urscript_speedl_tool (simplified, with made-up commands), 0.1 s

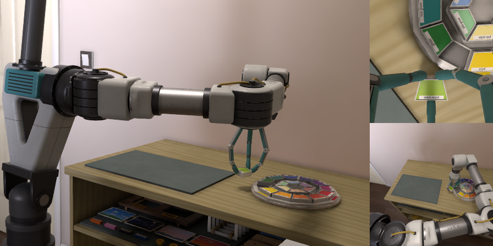R 219 426 1455, 0 100 0, -10 0 -100, 34, tips 0 -15 199, 12 6 198, -36 20 200. Base. Camera 494, 1 19 98, 100 -4 0

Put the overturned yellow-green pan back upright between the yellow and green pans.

speedl(in_tool([0.150, 0.015, 0.028, 0.00, 0.01, 0.96]), a=5)
rq_move(228)
set_thumb([0.000, 0.000, 0.000])
set_index([0.000, 0.000, 0.000])
set_middle([0.000, 0.000, 0.000])
set_base([0.000, 0.000, 0.00])
